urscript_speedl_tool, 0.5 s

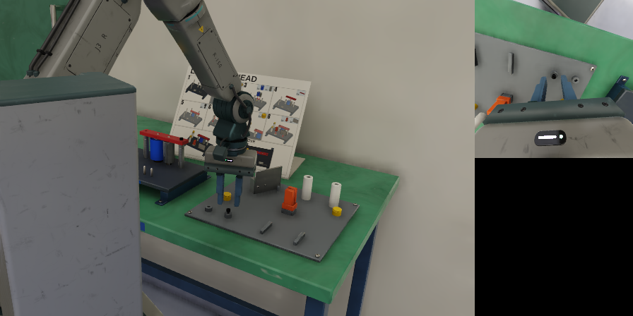R 5 451 902, 0 100 0, -98 0 18, 28. Base. Camera 497, 2 36 93, 100 -5 0

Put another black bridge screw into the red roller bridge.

speedl(in_tool([-0.001, 0.001, 0.031, 0.00, 0.00, 0.00]), a=5)
rq_move(190)
set_base([0.000, 0.000, 0.000])
